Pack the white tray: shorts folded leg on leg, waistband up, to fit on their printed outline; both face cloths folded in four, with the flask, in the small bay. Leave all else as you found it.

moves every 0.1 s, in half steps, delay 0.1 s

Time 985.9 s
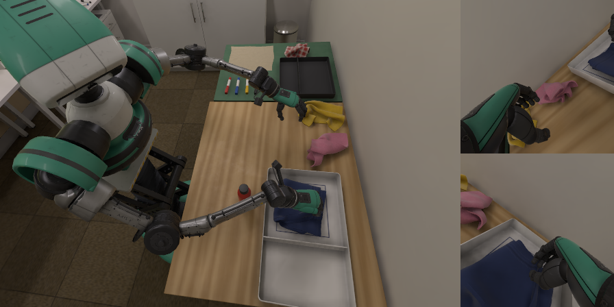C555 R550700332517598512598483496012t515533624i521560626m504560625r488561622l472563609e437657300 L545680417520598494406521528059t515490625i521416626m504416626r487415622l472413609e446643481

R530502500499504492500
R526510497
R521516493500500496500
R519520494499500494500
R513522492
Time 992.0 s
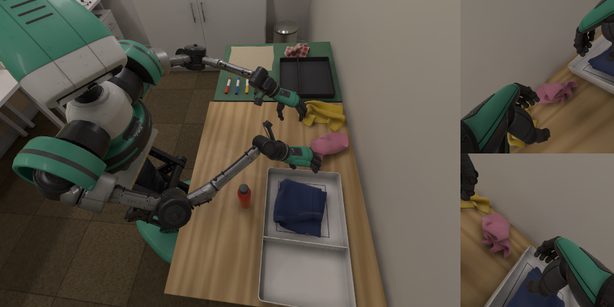C555 R547686362524597501597476502050t514515625i521579625m504580625r487580621l473582609e441656314 L545680417520598494406521528059t515490625i521416626m504416626r487415622l472413609e446643481

R497500488 L499500488 B500506501
R496498486 L499500488 B500507501
R496498482 L498498482 B500508501
R495498478500502500500 L495500478 B500509502
R495500474 L495500474 B500510502
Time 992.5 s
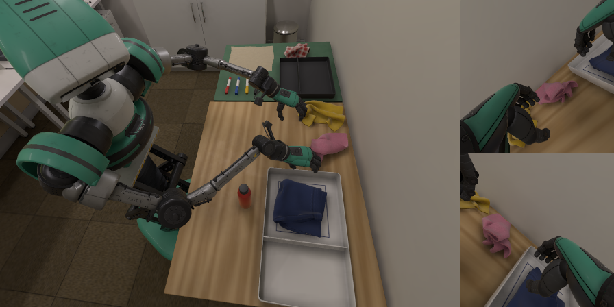C555 R547685363524597501597476502050t514515625i521579625m504580625r487580621l473582609e441657315 L545680417520598494406521528059t515490625i521416626m504416626r487415622l472413609e447644483

R495500472 L497500472 B500512502
R494500470 L496498470498502500500 B501513502
R494500468 L494500470 B501514502
R494500466500502500500 L494500466 B500514502
R492500465 L494500464 B500515503
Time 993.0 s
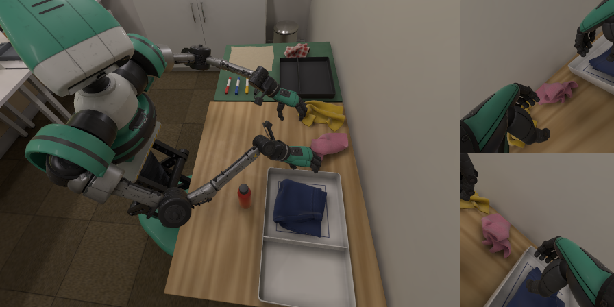C555 R548686363524597501597476502050t514515625i521579625m504580625r487580621l473582609e440659316 L545680417519598494406521528059t515490625i521416626m504416626r487415622l472413609e451647486

R492498463 L494498464 B500516503
R494498463 L496498462500502500500 B500517503
R493500461 L496500462 B500517503
R491500461500502500500 L496500462 B501517503
R491500459e488500469 L493500461 B501517503
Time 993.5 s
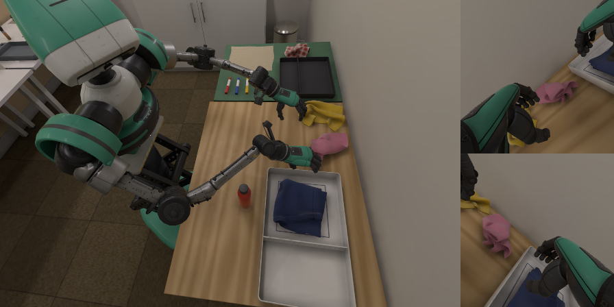C555 R547686363525597501597475502050t514514625i521579625m504580625r487580621l473582609e439661319 L545680418520598494406520528059t515490625i521416626m504416626r487415622l472413609e454650490

R491500461 L493498459500502500500 B500517503
R493498461 L493498461 B500517503
R492498463500502500500 L494498463 B500517502
R492500465 L496500464 B500516502
R494502464 L496500466 B500515503
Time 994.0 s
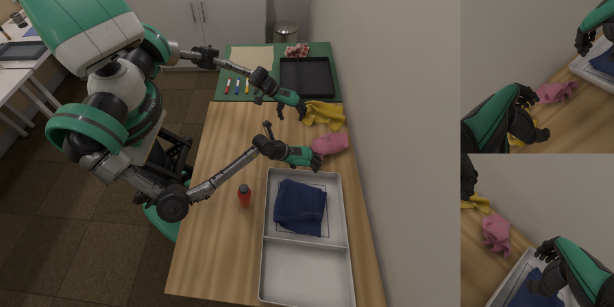C555 R547685363525597501597475502050t514514625i521579625m504580625r487580621l473582609e439661320 L545680417519598494406520528059t515490625i521416626m504416626r487415622l472413609e458652492

R494500464 L494498466500502498500 B501515503
R494498466 L496498468 B500514502
R495498472500502500500 L496500470e510500483 B500513502
R493498473 L495500472 B500512502
R493500475 L495498474 B500511502
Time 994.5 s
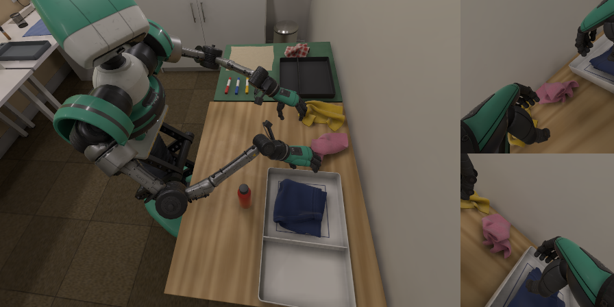C555 R548685363525597501597475502050t514514625i521579625m504580625r487580621l473582609e437661323 L545680418520598494406521528059t515490625i521416626m504416626r487415622l472413609e461653495

R495502478 L497500478 B500509502
R496500482 L498498482 B501508501
R498498484 L496500484500502500500 B500507501
R499500488 L499500488 B500505501
R497498492 L497498492 B500503501
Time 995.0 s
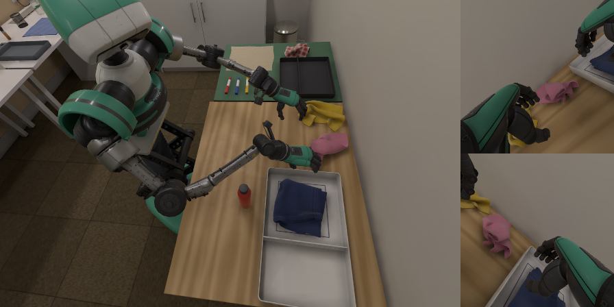C555 R548686364525597501597475502050t514515625i521579625m504580625r487580621l473582609e437661325 L545680418520598494406521528059t515490625i521416626m504416626r487415622l472413609e463654497

hold
hold
L500500498
hold
hold
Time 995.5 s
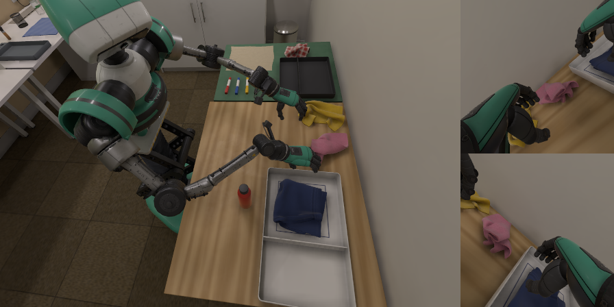C555 R548686363525597501597475502050t514514625i521579625m504580625r487580621l473582609e436661325 L545680418520598494406521528059t515490625i521416626m504416626r487415622l472413609e463654497

R501500508503502494500t501500500m500499500r500499500l500499500 L504506500497504494500t500499500i500501500r500501500l500501500
R500502514505504487500t501502500m500499500r500498500 L508514499497510488500t500497500m500501500r500502500l500502500
R500506516504506485500t500501500i500499500m500498500l500499500 L508518501496512484500t500499500m500502500
R502506516506506485500t500502500i500498500m500498500r500498500l500498500 L510516499494512485500t500497500i500502500r500502500l500502500
R502508516506504485500t500504500i500497500m500499500 L510518499494512487500t500491499i500506499m500503499
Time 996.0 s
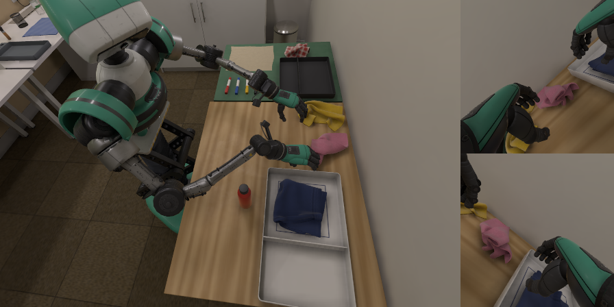C555 R548686366534594503594466498047t515516625i521578625m504578625r487578621l473580609e434665327 L547683417529595489411531535056t515489625i521417626m504418626r487417622l472416609e460656499

R502508516504504485500t500502500m500498500 L510518499494512485500t500500499i500500499m500501500r500502500l500502500
R500508516504506485500t500504500i500498500r500499500 L510520499492512485500t500495500i500503500m500503500
R500508518504506485500t500501500r500498500l500499500 L510518501492512487500t500502500i500501500r500503500l500502500
R502510516504506485500t499500500m500499500 L510518501492512487500t500496500m500501500
R504512516504506485500t500499500i500499500l500498500 L510518501492512485500t500501500i500501500m500502500l500502500
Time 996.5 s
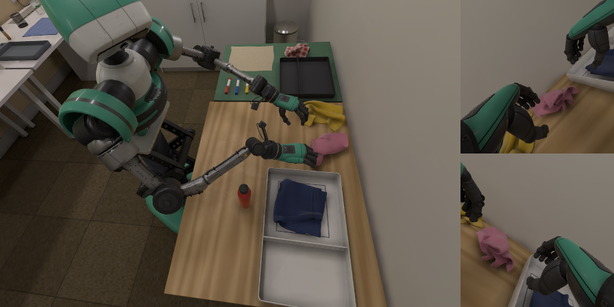C555 R549689371546588505588454492041t515519625i521575626m504576625r487576621l473579609e430670331 L551688417539590480420544542048t515484624i521422625m504421625r487420622l472418609e456658502

R504512514504506485500 L512518501492512487500t500497500i500501500m500501500
R502512514505504487500t500501500r500499500 L512518499492512487500t499500500i500502500m500502500r500502500l500502500
R502514514505504487500t500501500m500499500 L512518499490512487500t500496500
R504514516505506487500m500501500l500499500 L510520499490512487500t500499500m500502500r500503500l500502500
R504516516503506488500i500499500m500499500 L510520501490512487500t500497500i500501500m500501500
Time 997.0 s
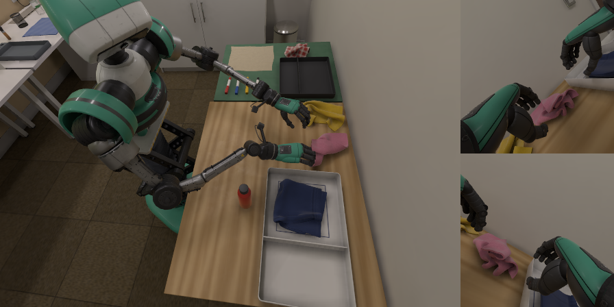C555 R551692375557582506582444486040t515519625i521575625m504575625r487575621l473577609e426675338 L554693416547583468432556546043t515481624i521423625m504423625r487423622l472421609e454660502

R504516514502506486500m500500501r500499500l500499500 L510520501490512487500t500493499i500504500m500503500r500502500l500502500
R501520512502506486500t500505499i500497500m500499500e487514528 L512518501490512487500t500499500i500500501m500501500
R504520514505506487500t500501500i500499500m500498500r500499500l500499500e493510525 L512518499490512487500t500495499i500503500m500502499r500502500l500502500
R506520513505506487500e495508527 L512518499491510489500t500503500i500501500m500501500
R503522512503506488500t500499500i500499500m500499500r500499500l500499500e495508529 L512520501491510489500t500501500i500503500m500502500r500502499l500502500
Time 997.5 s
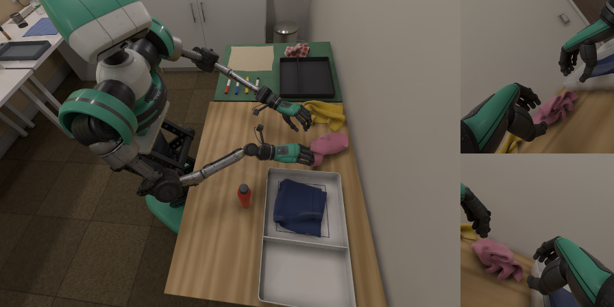C555 R552696378566575506575436480037t515522624i521573625m504574625r487574621l473576609e424678344 L557697416551575457443567548036t515477624i521426625m504426625r487425622l472423609e455660501

R503524512503506488500i500499500m500499500e495506529 L512518501489512489500t500499500m500500501
R504522514503504490500e497506527 L510518501489512489500t500501501m500502500r500501500
R503514508501502494500e500504516 L508510501t500497500i500502500
R500504504e501502506 Lt500501501i500500499m500501500
Re500498500 Lt500501500i500499500
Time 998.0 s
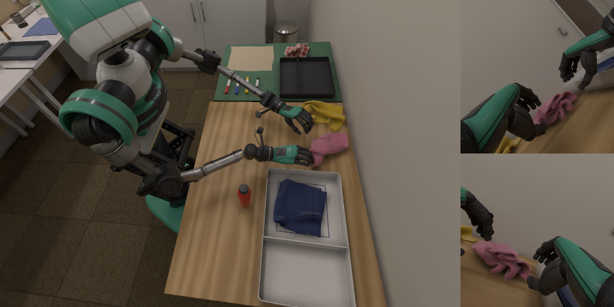C555 R553701380572570504568431477036t515521624i521572625m504572625r488573621l473575609e423679351 L560701415553567448452574547033t515477624i521429625m504428625r487427622l472425609e458660497

R498498500 Li500499500
hold
L500502500
hold
R504504502496498500500t500501500r500499500l500499500 L504502498m500501500l500501500
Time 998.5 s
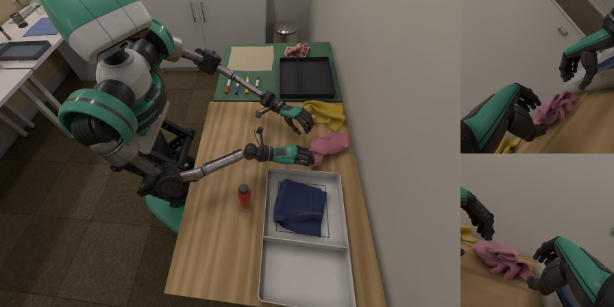C555 R553701381572570504568431477036t515521624i521572625m504572625r488573621l473575609e423679351 L560701415553567448452574547036t515479624i521428625m504427625r487427622l472425609e457660497

R512510503488494499500e520488485 L507508495500502498500
R518514502484492500500e530484482 L513512492
R520516500484492500500e527484491 L515514492
R520516502488494499500t500502500i500498500m500499500l500499500e522488501 L515510490t500499500i500501500r500501500
R518510502490496499500t500506499i500496499m500498499 L515506490
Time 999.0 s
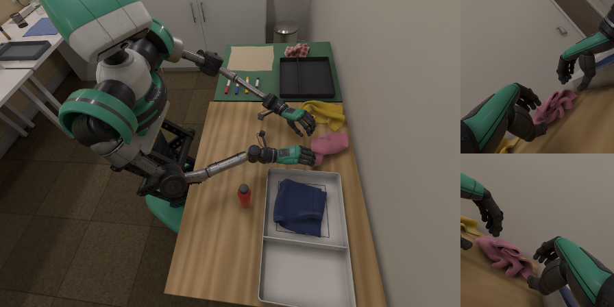C555 R558705381572570500569429489035t515522624i521571625m504572625r488572621l473574609e429676349 L563704413553567447453575547035t515478624i521428625m504428625r487427622l472426609e460660491

R518508502494496499500t500501500i500499500m500499500 L513506490
R518504500t500499500i500501500 L515502488
R518504498 L515502488
R518502498 L515502488
R518502498 L517502488
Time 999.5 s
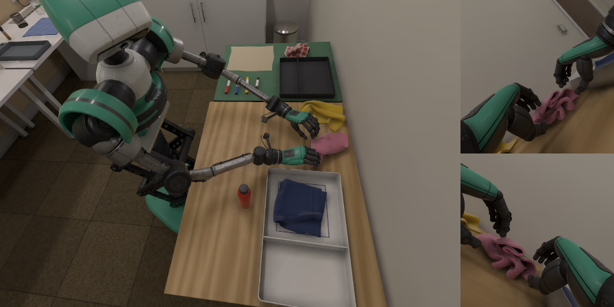C555 R562706381572569499569428492033t515523624i521571625m504571625r488572621l473574609e433674351 L566705411553567447453575547034t515478624i521429625m504428625r487428622l472426609e463659486

R516500498 L516502486
R516502496 L514502486
R516500498 L514500484
R516500498 L514500484
R516500498 L516500484
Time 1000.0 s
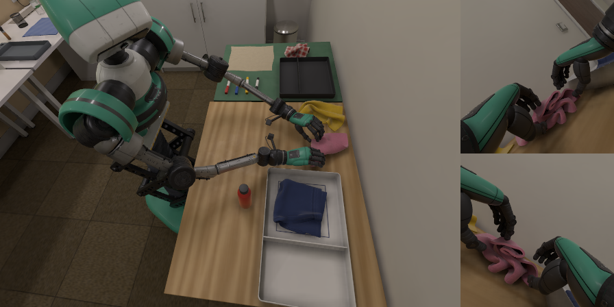C555 R566707380572569499569428492033t515523624i521571625m504571625r488572621l473574609e437671353 L571705407553567447453575547034t515478624i521429625m504428625r487428622l472426609e466658479

R512500499 L513500488
hold
hold
L500500500
R500498500 L500500500
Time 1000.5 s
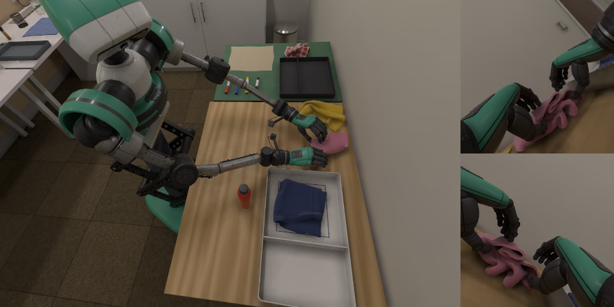C555 R568707380572569499569428492033t515523624i521571625m504571625r488572621l473574609e440669354 L573705405553567447453575547034t515478624i521429625m504428625r487428622l472426609e468656473

hold
hold
hold
L498500502
hold
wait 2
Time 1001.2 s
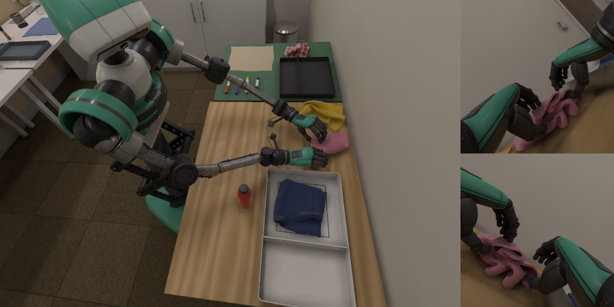C555 R569707380572569499569428492033t515523624i521571625m504571625r488572621l473574609e440669354 L573706405553567447453575547034t515478624i521429625m504428625r487428622l472426609e468656473

R504500500 L500500498
R506502499 L502500498500498502500
R508500499
R506500499
L500500500
hold
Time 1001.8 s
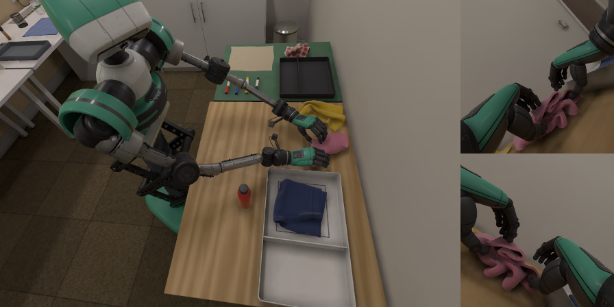C555 R570707380572569499569428492033t515523624i521571625m504571625r488572621l473574609e442667355 L573706405553567448452574547034t515478624i521429625m504428625r487428622l472426609e468656473

hold
Rt500502500i500498500m500498500r500498500l500498500 Lt500498500i500502500m500503500r500503500l501503500
Rm500499500r500494500l500494500 Lt500496500m500501500r500506500l501506500
Rt501507499i500496499m500498499r500494500 L500498500t500498500m500502500r500502500l500502500
Rt500500501i500499500m500499500r500498500l500498500 Lt500496500i500502500r500504500l500505500
Rt500504500i500497500m500498500r500497500l500497500 Lt501492498i500505499m500503499r500504500l500504500
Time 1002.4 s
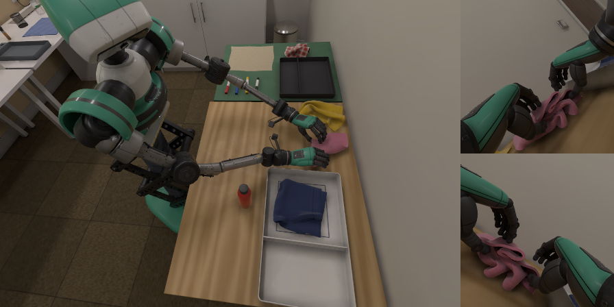C555 R570707380572569499569428492027t516527624i521568625m504569625r488567621l473569609e442667355 L573706405553567448452574547029t515475624i521431625m504430625r487432622l472430609e468656473

Rt499498501i500501501m500499501r500503500l500503500 Lt501489498i500506499m500504499
Rt500501500i500499500m500498500r500501500l500501500 Lt501491498i500506499m500504499r500503500l500503500
Rt500503500i500499500m500499500r500496500l500497500 Lt500492498i500505499m500504499r500502500
Rt500503500i500497500m500497500r500497500l500497500 Lt500494498i500504499m500503499r500503500l500503500
Ri500499500m500499500r500495500l500495500 Lt500495499i500503500m500503500l500503500
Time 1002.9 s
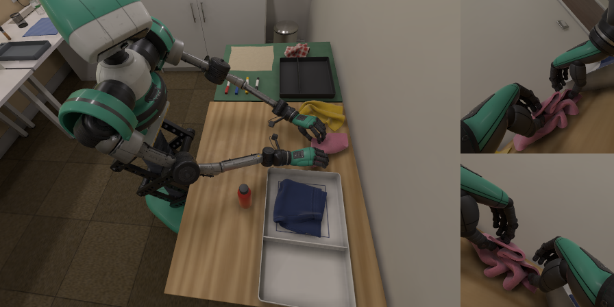C555 R570707380572569499569428492024t515528624i521567625m504567625r488565622l473567609e442667355 L573706405553567448452574547010t516462622i521439624m504436624r487437622l472435609e468656473

Rt500507498i500496499m500497499r500497500l500496500 Li500503500m500503500r500502500
Rt500501500i500499500m500499500r500499500l500499500 Lr500502500l500502500
Rt500505499i500497500m500498500r500498500l500498500 Lt500498500i500503500m500503500r500503500l500502500
Rt500498501i500500501r500501500l500501500 Lt500497499i500503499r500503500l500503500
Rt500501500i500499500r500497500l500497500 Lm500502500
Rt500505499i500497499m500498500r500497500 Lt500499500i500502499r500502500l500502500
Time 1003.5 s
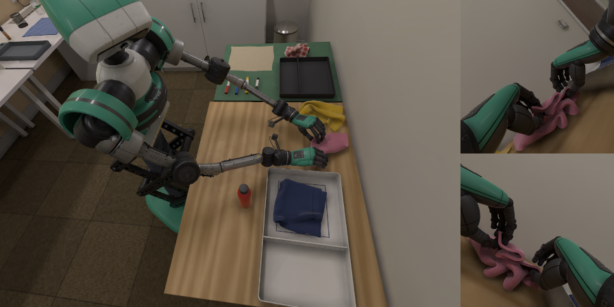C555 R570707380572569499569428492016t515532624i521563626m504564625r488562622l473563609e442667355 L573706405553567448452574547002t516458621i521442624m504441624r487442622l472440609e468656473

Rt500502500i500496500m500495500r500498500l500498500 Lt500499500m500501500
Rt500501500i500498500m500499500r500498500l500498500 Lt500496499i500504499m500501500
Rt500498501m500499500r500501500l499500500 Lm500502500l500501500
Rt500501500i500499500m500499500r500497500l500497500 Lt500495499r500501500
Rt500506498i500496499m500497499r500496500l500497500 Li499505499l500501500
Rt500502500i500497500m500496500r500498500l500499500 Lm500501500r500501500
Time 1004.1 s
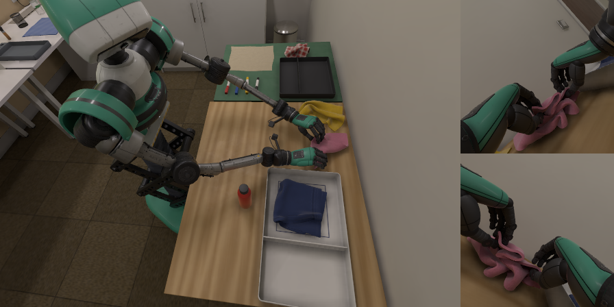C555 R570707380572569499569428492008t515536624i521559625m504560625r487557622l473559609e442667355 L573706405553567448452574547001t516458622i521442624m504443624r487444622l472442609e468656473

Rt500502500i500499500m500499500r500498500l500498500 Lt500494498m500502500r500502500l500502500
Rt500497502m500499501r500501500l500501500 Li500506499
Rt500501500i500499500r500498500l500497500 Li500506498
Rt501506498i500496499m500498499r500497500l500496500 Lt501493498i500507498m500502499r500501500l500501500
Rt501509497i500494499m500497499r500496500 Lr500501500
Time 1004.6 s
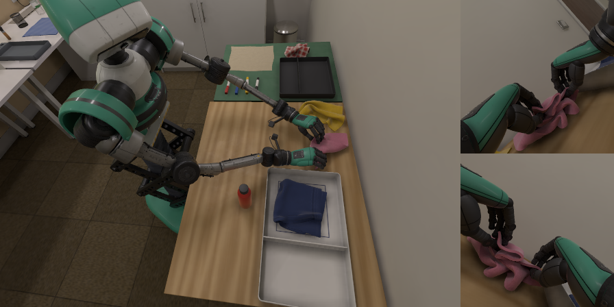C555 R570707380572569499569428492004t515538624i521556625m504558625r487555622l473556610e442667355 L573706405553567448452574547000t516458622i521443625m504444624r487446622l472444609e468656473

Rt500500501i500499501r500498500
Rt499501501i500496500m500496500r500495500l500494500 Lr500501500l500501500
Rt499502501i500495500m500496501r500495500 Lm500502500
Rt500505500i500493499r500495500 Lt501492497
Rt500506500i500493499m500495500
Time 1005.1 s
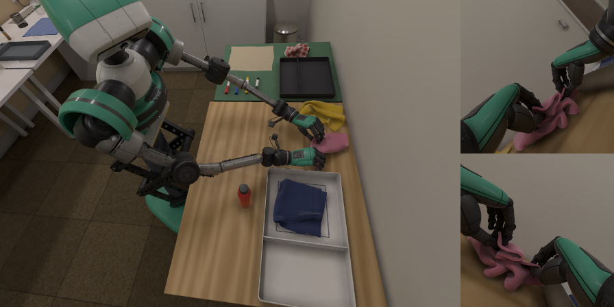C555 R570707380572569499569428492000t515538625i521554626m504553626r487549622l472550610e442667355 L573706405553567448452574547000t516458622i521442625m504444624r487447622l472445609e468656473

Rt500507499i500493498m500494499 Li500508498m500502499r500501500
Rt500506498i499495498m500498499 Ll501501500
Rt501513496i498492497m500496498
Rt502520493i498490496m500495497 Lm500502499
Rt502522493i499489496m500494497
Lt501491497
hold
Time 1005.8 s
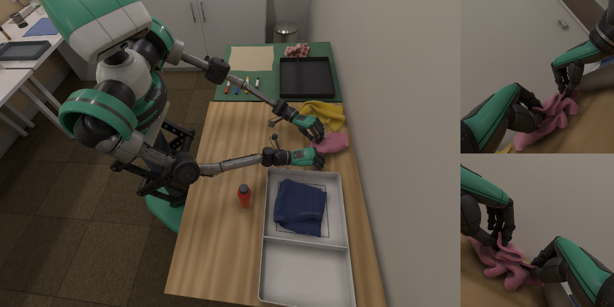C555 R570707380572569499569428492000t514539626i522551626m503551626r487547622l473549610e442667355 L573706405553567448452574547000t516458623i522443626m504445624r487448622l473446609e468656473

Lm500503499
Li499508497r500501500l500501500
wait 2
R498490500 L498492502
R496482502 L496482502
R494478503 L495478505
R494476503 L495476507
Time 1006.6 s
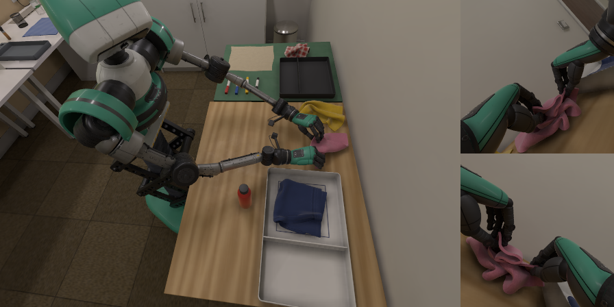C555 R569704380572569499569428492000t514539626i522551626m503551626r487547622l473549610e440669354 L572703405553567448452574547000t516458623i522443625m504445624r487449622l473447609e468656477

R494476503 L495476509
R494476503 L495476509
R494476503 L493476509
R492476503 L493476509
R490474503500500502500 L491474509
